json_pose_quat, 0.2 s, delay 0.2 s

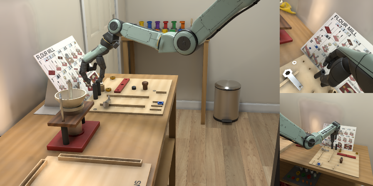R 724 324 108, 0 0 -100, 57 82 0, 33, tips 20 30 149, 30 82 150, 8 82 150, -14 48 79. Base. Camera -524 1048 582, 73 -58 -36, -63 -77 -3
{"arm": {"position": [0.724, 0.324, 0.108], "rotation": [0.000, 0.299, 0.954, -0.002], "gripper": 0.033, "thumb": [0.020, 0.030, 0.149], "index": [0.030, 0.082, 0.150], "middle": [0.008, 0.082, 0.150], "ring": [-0.014, 0.048, 0.079]}, "base": [0.000, 0.000, 0.000]}

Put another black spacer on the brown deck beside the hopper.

{"arm": {"position": [0.725, 0.325, 0.085], "gripper": 0.032, "thumb": [0.019, 0.030, 0.149], "middle": [0.008, 0.083, 0.150]}}
